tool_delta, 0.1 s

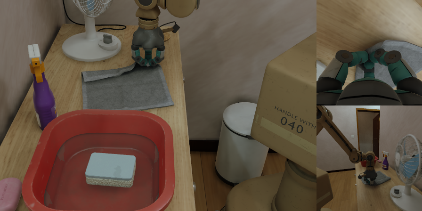R -18 581 1008, 0 100 0, -1 0 -100, 5, tips 0 -14 113, 11 6 113, -11 6 113. Camera 624, 2 60 80, 100 -3 0

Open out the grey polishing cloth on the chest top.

R501500500500500500495t500511491i485491483m515491483
